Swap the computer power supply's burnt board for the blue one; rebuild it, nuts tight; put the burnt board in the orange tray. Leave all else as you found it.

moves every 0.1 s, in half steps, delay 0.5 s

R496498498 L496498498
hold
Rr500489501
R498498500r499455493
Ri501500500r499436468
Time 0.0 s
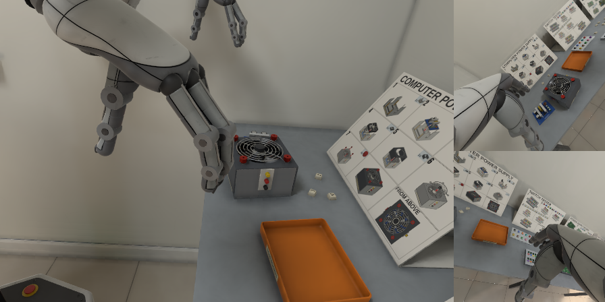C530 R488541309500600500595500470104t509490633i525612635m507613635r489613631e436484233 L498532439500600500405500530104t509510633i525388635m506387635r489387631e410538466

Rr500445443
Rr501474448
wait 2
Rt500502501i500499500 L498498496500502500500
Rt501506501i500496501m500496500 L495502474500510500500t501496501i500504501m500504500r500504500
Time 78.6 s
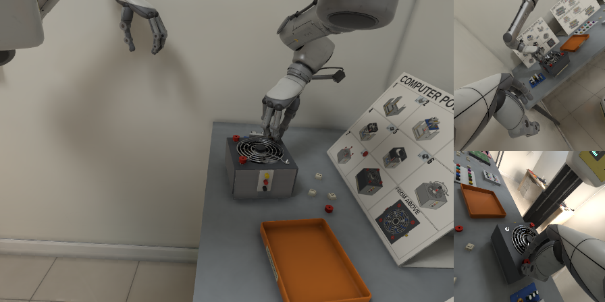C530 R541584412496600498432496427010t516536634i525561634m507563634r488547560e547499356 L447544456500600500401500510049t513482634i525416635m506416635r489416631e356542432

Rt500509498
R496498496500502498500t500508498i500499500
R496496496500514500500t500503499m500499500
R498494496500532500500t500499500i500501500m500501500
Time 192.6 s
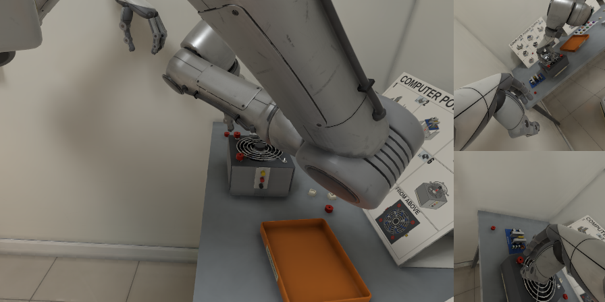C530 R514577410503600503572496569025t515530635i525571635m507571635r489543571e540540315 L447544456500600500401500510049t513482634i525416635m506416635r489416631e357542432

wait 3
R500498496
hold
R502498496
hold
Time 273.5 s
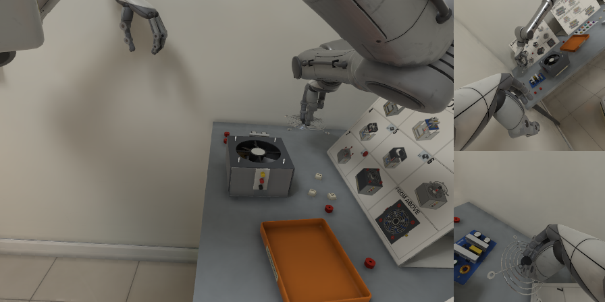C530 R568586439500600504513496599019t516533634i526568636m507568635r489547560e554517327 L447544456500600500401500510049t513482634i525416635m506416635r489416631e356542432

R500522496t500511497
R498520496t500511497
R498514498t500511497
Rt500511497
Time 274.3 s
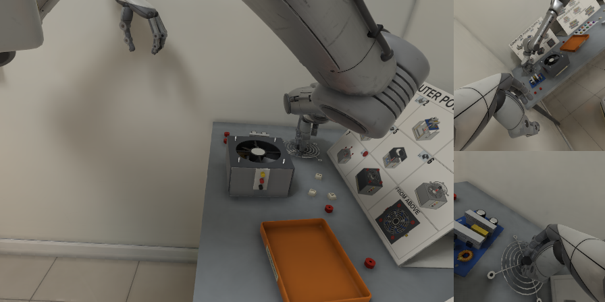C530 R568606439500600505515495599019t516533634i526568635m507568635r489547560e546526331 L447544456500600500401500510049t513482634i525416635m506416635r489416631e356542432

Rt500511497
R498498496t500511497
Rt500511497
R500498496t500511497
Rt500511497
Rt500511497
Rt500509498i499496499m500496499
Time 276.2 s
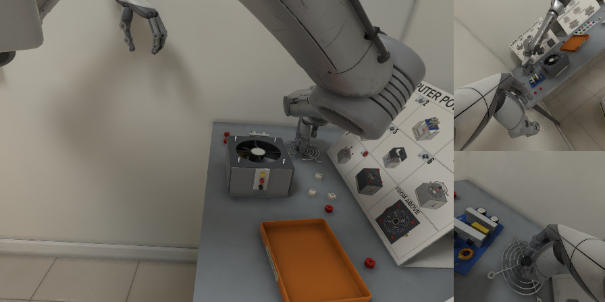C530 R568607439501600505515495599024t515530634i526570635m507570635r489547560e545527331 L447544456500600500401500510049t513482634i525416635m506416635r489416631e356542432

R498496496t500498500m500502501
R498494498
R498484498m500501500e508488502
R498470498
R500462498m500499500r500499504
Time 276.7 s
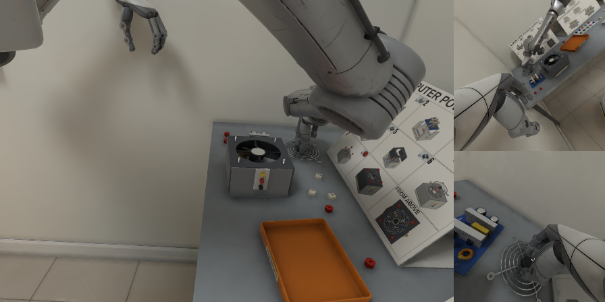C530 R568607439501600505515495599029t515528634i526573635m507573635r489546561e546527331 L447544456500600500401500510049t513482634i525416635m506416635r489416631e356542432

R498456498t500501500m500499500r500499506
R500442498498500500500r500498507
R500426498r500499506
R504408494498500502500r500499504
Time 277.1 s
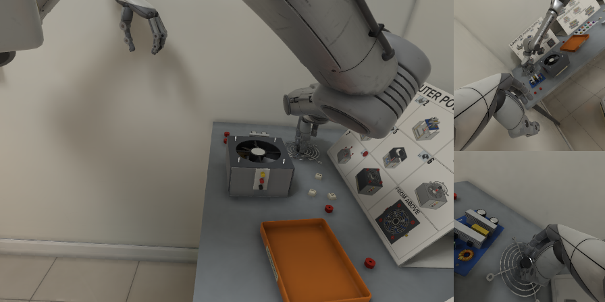C530 R568605439501600505515495599031t515527634i526573635m507575635r489546561e546526331 L447544456500600500401500510049t513482634i525416635m506416635r489416631e356542432

R508402488496500502500
R529416473r500500501
R550438456496500502500
R558466448496500502500e529456469
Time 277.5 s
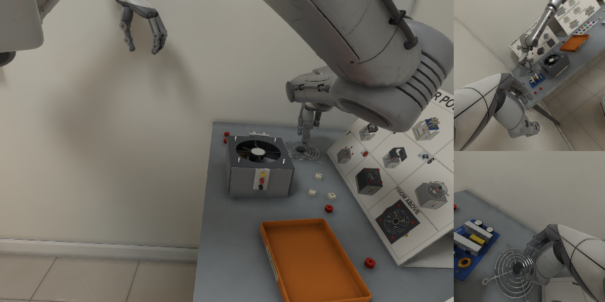C530 R568595439501600504516496599030t515528634i526573635m507574635r489544568e550522328 L447544456500600500401500510049t513482634i525416635m506416635r489416631e356542432

R554480454
R539490466
R525494477498500500500
R512496488
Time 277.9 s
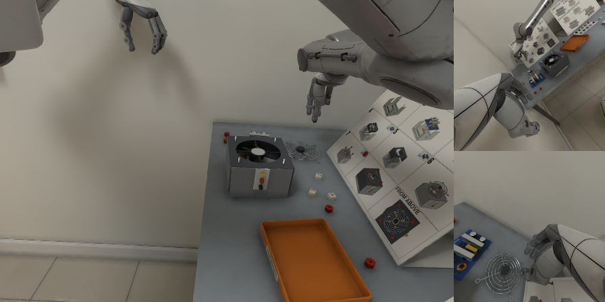C530 R574576434501600502516498599030t515528634i526573635m507574635r489544571e559511321 L447544456500600500401500510049t513482634i525416635m506416635r489416631e356542432

R504498494
hold
hold
hold
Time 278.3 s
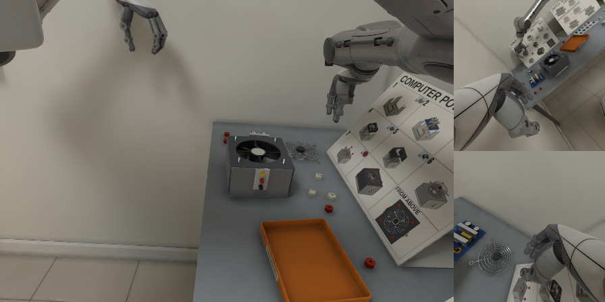C530 R582574427500600501516499599030t515528634i526573635m507574635r489544571e562507317 L448544456500600500401500510049t513482634i525416635m506416635r489416631e356542432

Lt499504501i499496501m500505498r500501500
Lt498512502i497487502m499522487r499516494
Lt496521500i494478500m499531470r499536474
Lt497523498i494477498m500530454r500538453
Lt497517497i494485497m501515460r500524450
Li498493498m501505477r501506467
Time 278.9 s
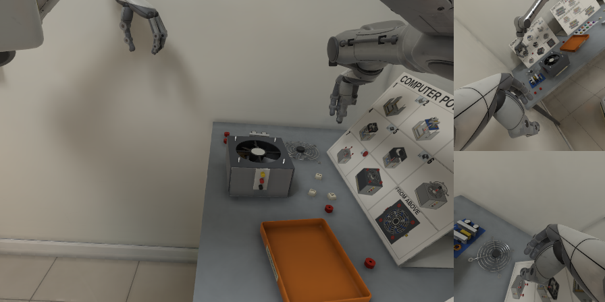C530 R583574426500600500516500599030t515528634i526573635m507574635r489544571e563506316 L448544456500600500401500510050t513482634i525415636m506417635r489416631e356542432

Li498499499m501501491r501500486
Lr500499495
L502500496t500495501i499501500r500500498
L515504487t501492501i500503500
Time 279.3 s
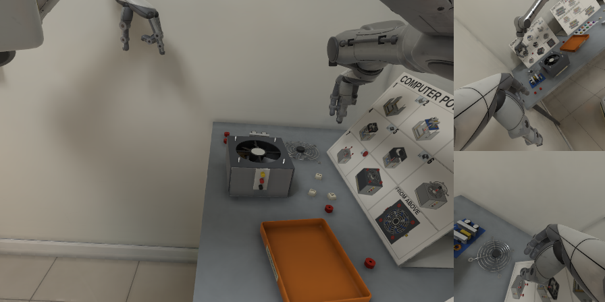C530 R583574426500600500516500599030t515528634i526573635m507574635r489544571e563506316 L448544456500600500401500510067t510504634i519391636m505451596r487455595e356542432

L531510475500502500500t502489501i500505500
L552518462t502489500i500507499
L568526449500504500500t502489500
L578530441t502489500e569528487
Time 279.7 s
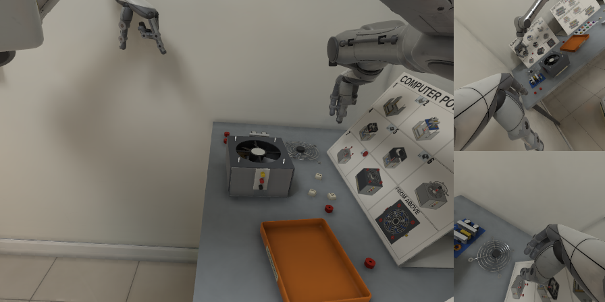C530 R583574426500600500516500599030t515528634i526573635m507574635r489544571e563506316 L448544456500600500401500510071t509510633i516392636m507453581r489456572e356542432

L583530439502504500500t502489500i500503499e575530481
L583530439502504498500t502490500i500506500
L583530439500504498500t501497500i500510500
L581532439500504498500t500498500i500511500
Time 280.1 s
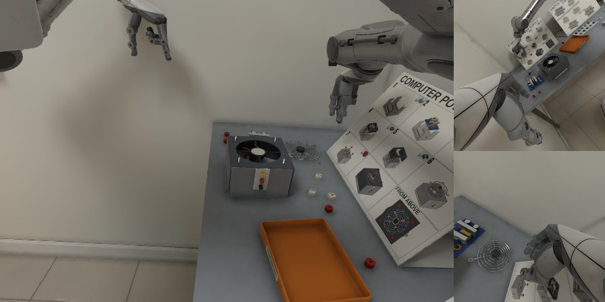C530 R583574426500600500516500599030t515528634i526573635m507574635r489544571e563506316 L456548450500600499401500511053t511497634i516402637m507453580r489457571e361544432

L583532439500504498500t500498500i500505500
L583532439500504498500t500499500i500504500e571516471
L583532439500504498500t500499500i500502500e573514469
L581530439502504498500i500504500e571510469
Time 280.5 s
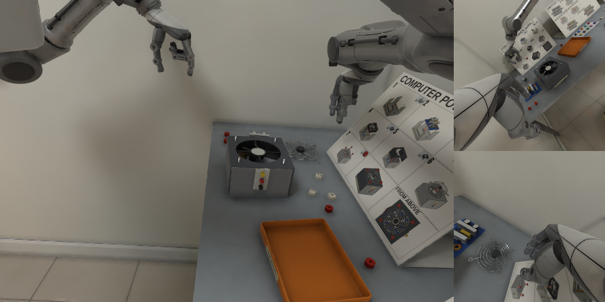C530 R583574426500600500516500599030t515528634i526573635m507574635r489544571e563506316 L473554438500600500401500514038t513484634i516407635m507453580r489457571e375549428

L581530439502504498500t501486498i502516497m500500497r500500498e569506469
L581530439500504498500t500499500i500501500m500499500r501500500e567500473
L581532439500504498500i500496500e560484500
L580532441500504498500r500500501e553466530
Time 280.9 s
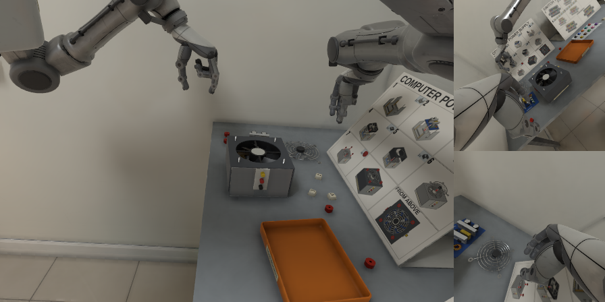C530 R583574426500600500516500599030t515528634i526573635m507574635r489544571e563506316 L493562424500600499402500518033t513483634i516415635m507453580r489457571e393554422

L576532445e554456544
L566530455500502498500e551456538
L554528462e545462530
L535524473498502496500e529472519
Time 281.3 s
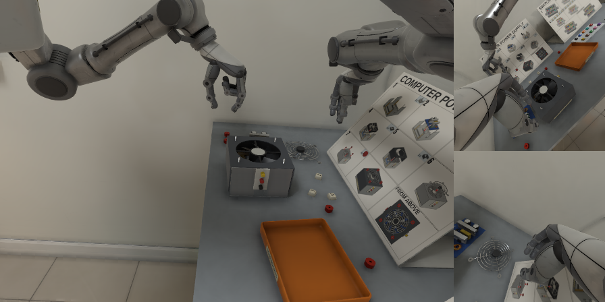C530 R584574426500600500516500599030t515528634i526573635m507574635r489544571e563506316 L508568413499600500402499520023t514477633i517423635m507453579r489457571e404554417

L519522485498502496500e516484511
L506512494
L500506498
hold
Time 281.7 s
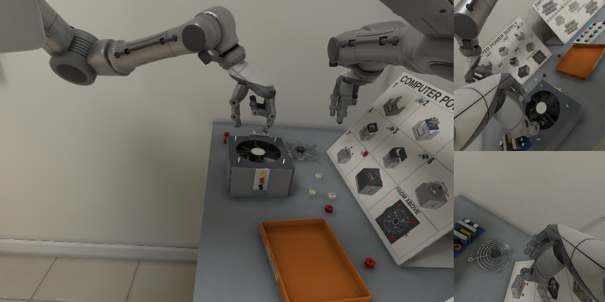C530 R584574426500600500516500599030t515528634i526573635m507574635r489544571e563506316 L524575402499600501403498523031t513482634i517416635m507452580r489457571e416546424

hold
hold
hold
hold
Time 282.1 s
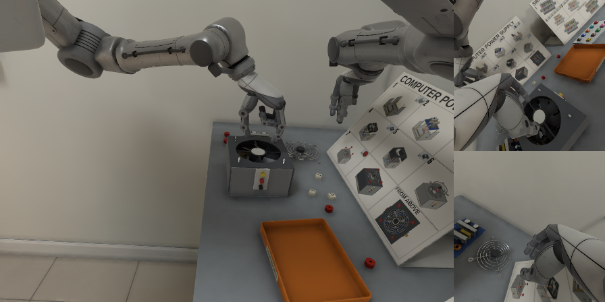C530 R584574426500600500516500599030t515528634i526573635m507574635r489544571e563506316 L528579399500600500403500524031t513482634i517416635m507452580r489457571e420542426

hold
L496498500
L494498502
L494498502
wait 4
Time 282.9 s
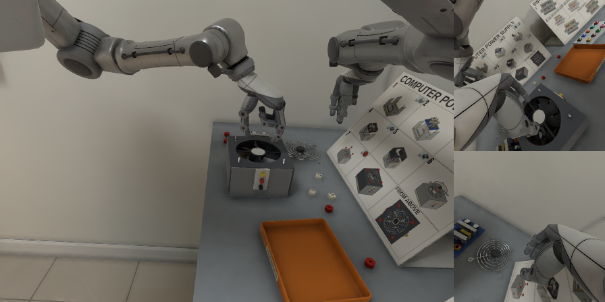C530 R584574426500600500516500599030t515528634i526573635m507574635r489544571e563506316 L528579399500600500403500524031t513482634i517416635m507452580r489457571e420543426

hold
L498516502
L498534502
L498538502500502500500
L498532502
L496526502
L496522500
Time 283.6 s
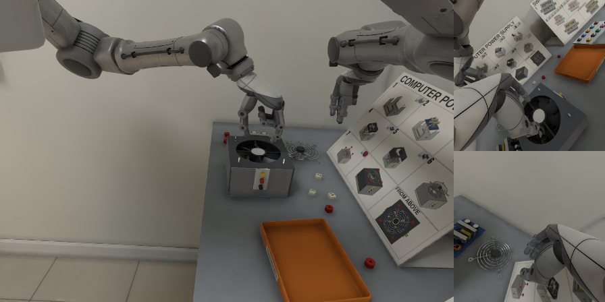C530 R584574426500600500516500599030t515528634i526573635m507574635r489544571e563506316 L528579399500600500403500524031t513482634i517416635m507452580r489457571e419543426

L496514500500504500500
L498506500500508500500
L498504502500510500500
L498504502500512500500i499501500
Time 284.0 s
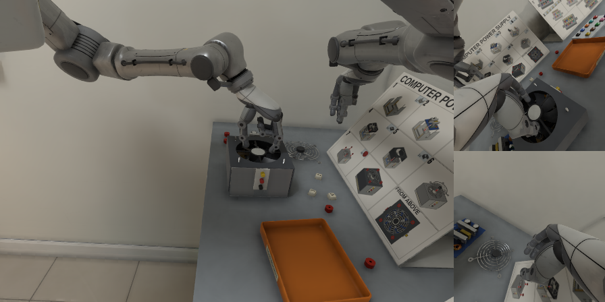C530 R584574426500600500516500599030t515528634i526573635m507574635r489544571e563506316 L528587400500600500403500524031t513482634i517416635m507452580r489457571e419544425

hold
Li499502501
hold
hold
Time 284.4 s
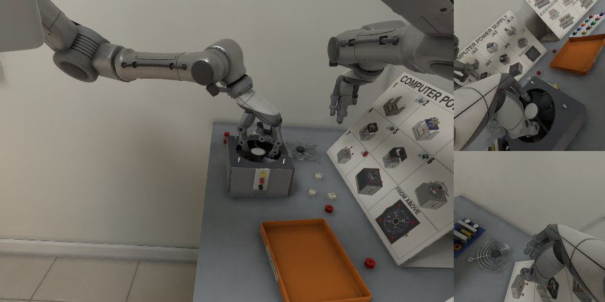C530 R584574426500600500516500599030t515528634i526573635m507574635r489544571e563506316 L528590400500600500404500528032t513482634i517416635m507452580r489457571e418545424

Lt500499500i500503500
Lt501496500i500506499
Lt501492500i500509499
L496502502t501490500i500513499
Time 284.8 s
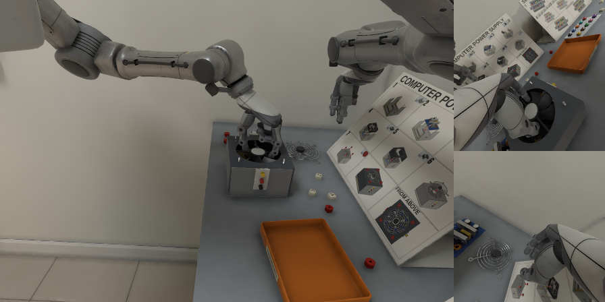C530 R584574426500600500516500599030t515528634i526573635m507574635r489544571e563506316 L528590400500600500405501533032t513482634i516416636m507452580r489457571e419543426

Lt500497500
Lt500502500i500513500
Lt501495499i501507499
Lt501483497i502517496m500501497r500500498
Lt503472493i504526492r500500497
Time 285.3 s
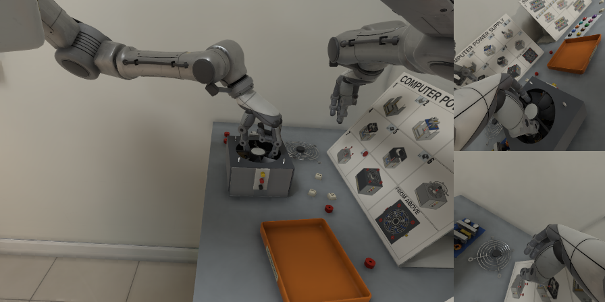C530 R584574426500600500516500599030t515528634i526573635m507574635r489544571e563506316 L529590400501600500405501533029t514479634i516416636m507452580r489457571e419543426

Lt503469491i503528491m500500496r500500497
Lt503470491m500500497r500500497
Lt503471492i502526492m500500497r500500497
Lt503471492i502527492m500500497r500500497
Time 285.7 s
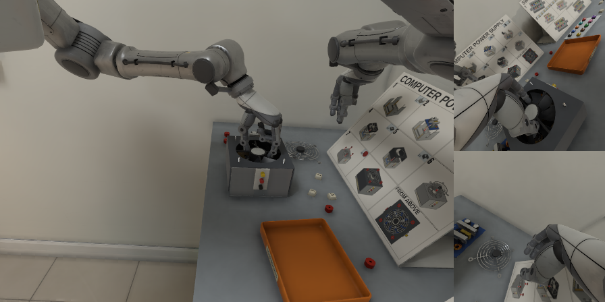C530 R584574426500600500516500599030t515528634i526573635m507574635r489544571e563506316 L529590399501600500406501533027t514479634i516420636m507452580r489457571e419543426

Lt503471491m500500497r500499497
Lt503471491m500500497r500499497
Lt503471491m500500497r500499497
Lt503471491m500500497r500499497
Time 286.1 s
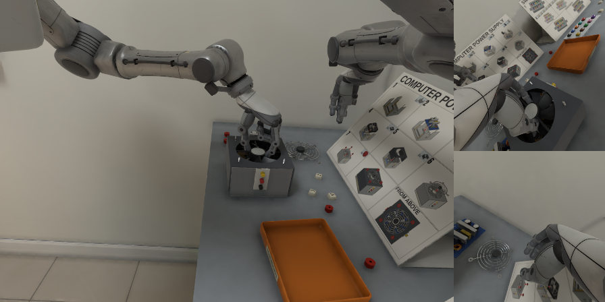C530 R583574426500600500516500599030t515528634i526573635m507574635r489544571e563506316 L528590400501600500406501533021t514476634i518424635m507453576r489457567e419543426

L498502502t503471491m500500497
L498492502t503471491m500499498r500499498
L498480500t503471491m500499498r500499499
L498468500t503472491i502527491
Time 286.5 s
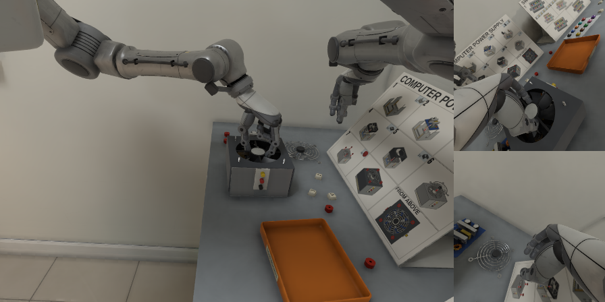C530 R583574426500600500516500599030t515528634i526573635m507574635r489544571e563506316 L528590400501600500406501533021t514476634i518424635m507453572r489456564e419543426

L498462500t503472492m500499499
R496496498500500500500 L496460500t503472491r500499500
L496460500t503472491
R496496500 L498460500t503472491
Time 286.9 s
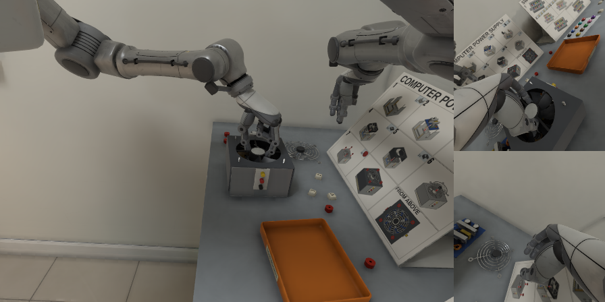C530 R584574426500600500516500599030t515528634i526573635m507574635r489544571e563506316 L528589400500600500406500533021t514475634i518424635m507452569r489454561e419543426

L498454500t503472491
L498448500t503472491
L498446500t502472491
L498446500t502472492
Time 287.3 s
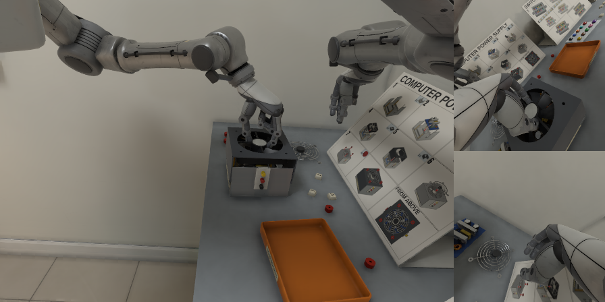C530 R584574426500600500516500599030t515528634i526573635m507574635r489544571e563506316 L528582400500600500405500533022t514475634i517424635m507451567r489453560e419542428

L496446500t502472492
L488448506500494500500t502472492
L477454515500486500500t502472491
L455468532500482500500t502472491
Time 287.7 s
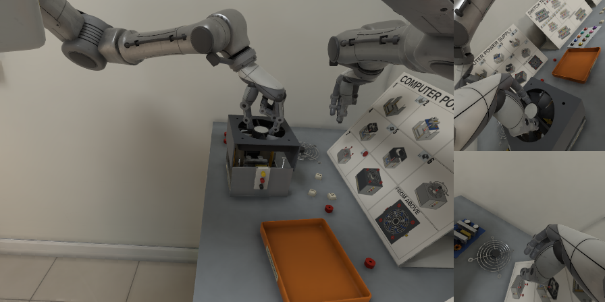C530 R584574426500600500516500599030t515528634i526573635m507574635r489544571e563506316 L528573400500600500405500532022t514475634i516424635m507451567r489453560e421539430

L436480547500480500500t501472491
R496498500 L426490557500480500500t501472492
L422496559500480502500t501472492
L422498559500480502500t501472492
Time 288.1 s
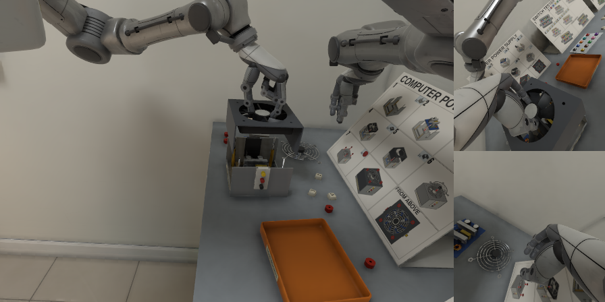C530 R584574426500600500516500599030t515528634i526573635m507574635r489544571e563506316 L527563401500600500404500529022t514475634i516424635m507451567r489453560e422535433

L424498559500480502500t501472491
L424498559500480500500t501472491
L422498559502478500500t501472491
L422498559502478502500t500472492i504528491
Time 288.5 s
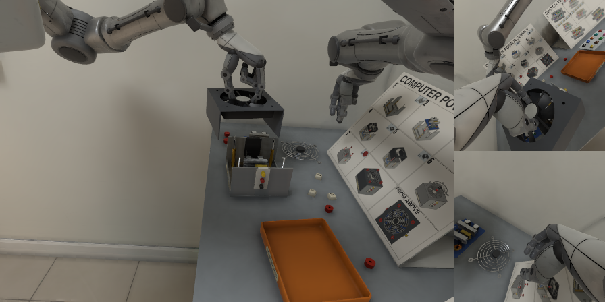C530 R583574426500600500516500599030t515528634i526573635m507574635r489544571e563506316 L514560411501600500401501515022t514475634i516424635m507451567r489453560e411537437

L424498559500480502500t500472492
L424498559500480502500t500472492
L424498557500480500500t500472491
L428498555500480500500t500472491
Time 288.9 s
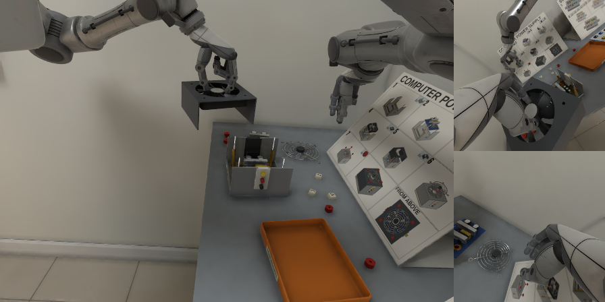C530 R584574426500600500516500599030t515528634i526573635m507574635r489544571e563506316 L499560423501600500400501501022t514475634i516424635m507451567r489453560e394539440

L436498549500482502500t500472491
L453498536502486502500t500472491
L467496523502492500500t500472492
L482496511500496500500t499472492
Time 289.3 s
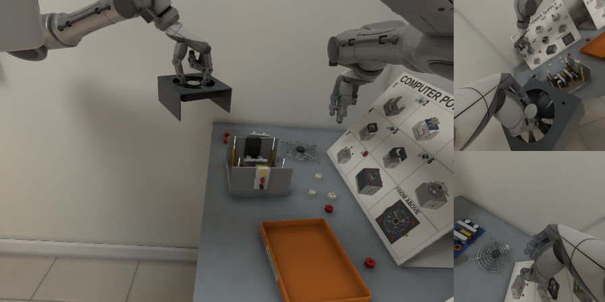C530 R583574426500600500516500599030t515528634i526573635m507574635r489544571e563506316 L483560436500600500401500485022t514475634i516424635m507451567r489453560e377538441

L492496506500498502500t499472492
Lt499472491
L498498498t499472491
Lt499472491
